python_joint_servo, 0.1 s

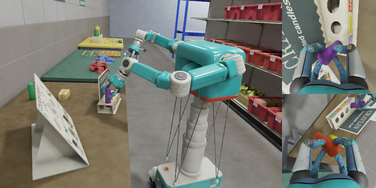R joints 58 92 -39 131 91 -61 70, 434 -279 220, 49 34 -81, 87 -26 42, 29, tips 0 -21 122, 23 0 122, 0 22 123, -20 0 122. L joints 75 23 -54 72 -125 70 -110, 630 12 108, 48 -29 -83, -87 -25 -42, 30, tips 0 23 122, 21 0 121, 0 -21 121, -22 0 122. Torso joints 384. Base. Camera 830 1111 523, -32 -88 -35, -95 32 5
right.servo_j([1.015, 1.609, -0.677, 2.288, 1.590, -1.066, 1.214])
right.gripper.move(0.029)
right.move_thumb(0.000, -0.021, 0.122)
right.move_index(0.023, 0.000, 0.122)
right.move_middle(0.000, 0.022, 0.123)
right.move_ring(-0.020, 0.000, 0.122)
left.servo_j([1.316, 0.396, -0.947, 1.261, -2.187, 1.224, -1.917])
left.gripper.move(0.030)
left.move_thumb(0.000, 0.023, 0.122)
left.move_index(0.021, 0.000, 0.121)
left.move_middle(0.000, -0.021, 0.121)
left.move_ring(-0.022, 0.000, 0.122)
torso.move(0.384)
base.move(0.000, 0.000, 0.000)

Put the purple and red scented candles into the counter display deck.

right.servo_j([1.016, 1.610, -0.676, 2.289, 1.591, -1.066, 1.214])
right.gripper.move(0.015)
right.move_thumb(-0.001, -0.009, 0.117)
right.move_index(0.004, 0.002, 0.114)
right.move_middle(-0.005, -0.001, 0.111)
right.move_ring(0.004, 0.002, 0.108)
left.servo_j([1.285, 0.385, -0.971, 1.249, -2.211, 1.183, -1.914])
left.gripper.move(0.016)
left.move_thumb(0.000, 0.009, 0.116)
left.move_index(0.005, 0.002, 0.115)
left.move_middle(-0.003, -0.004, 0.113)
left.move_ring(-0.001, 0.002, 0.110)
